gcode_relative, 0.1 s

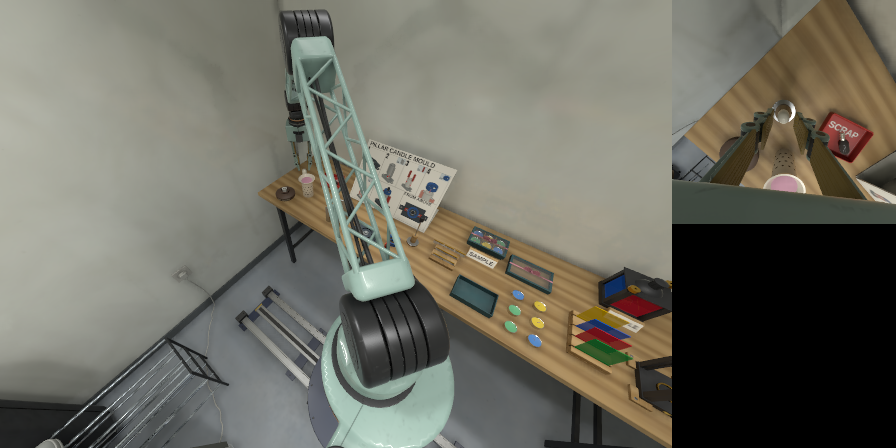R 817 -588 869, 0 0 -100, -75 -66 0, 41. Camera 28 148 1586, 40 -52 -75, -79 -61 0

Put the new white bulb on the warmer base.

G91 G1 X-0.1 Y-0.1 Z-8.8 A0.0 B0.0 C0.0 S38.2
